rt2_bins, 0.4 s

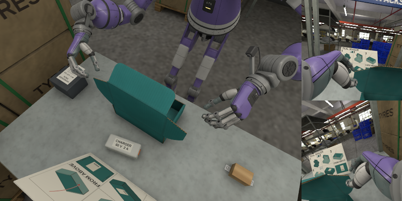R 618 -201 235, 20 79 -57, 97 -25 0, 28, tips 15 25 125, 21 68 125, 4 69 125, -12 69 121. L 553 219 267, 40 -61 -68, -92 -30 -27, 28, tips 15 -25 124, 21 -68 126, 4 -69 126, -12 -69 121. Base. Camera 836 194 702, -43 -27 -86, -55 83 2

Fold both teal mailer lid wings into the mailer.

0 128 128 128 128 128 128 182 128 128 128 128 128 128 128 128 128 128 128 128 165 132 108 88 159 114 180 128 128 128 128 128 128 128 128 128 128 128 128 128 128 128
